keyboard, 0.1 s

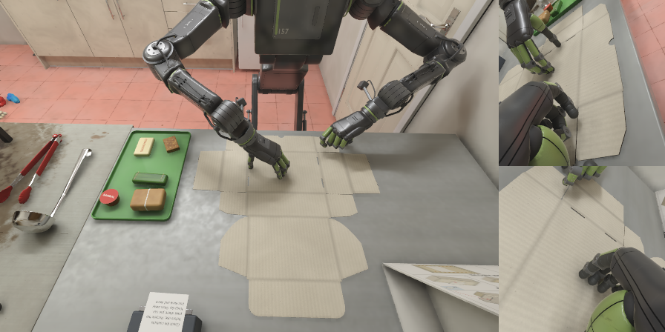R 56 573 464, 1 100 -2, 99 -1 -12, 78, tips 16 0 124, 21 93 126, 4 92 125, -12 88 122, -27 90 109. L 285 576 561, -12 99 -5, 95 13 29, 35, tips 15 -12 111, 15 -82 112, 6 -44 75, -10 -40 66, -21 -39 60. Base. Camera 588, 0 77 63, 100 -1 0

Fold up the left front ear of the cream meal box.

R> x15 middle 1 1 0 ring 0 5 0 little 0 4 -3 L> f2 x1
